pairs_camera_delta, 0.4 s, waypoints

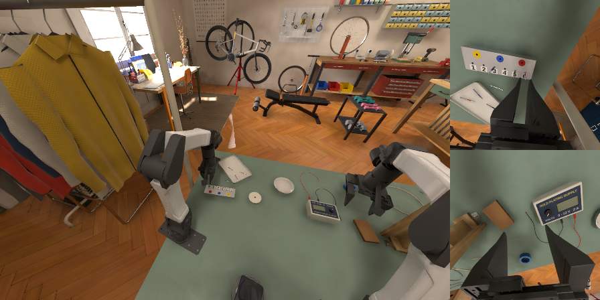R 506 220 570, 0 75 67, -88 -31 35, 75. L -80 156 726, 1 75 66, -98 -12 15, 16. Camera 655, 0 -76 -65

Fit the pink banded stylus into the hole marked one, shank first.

R: position x=+0 y=+0 z=+0 | L: position x=-1 y=+19 z=+14 rotation rx=-1.1 ry=-0.1 rz=+0.6
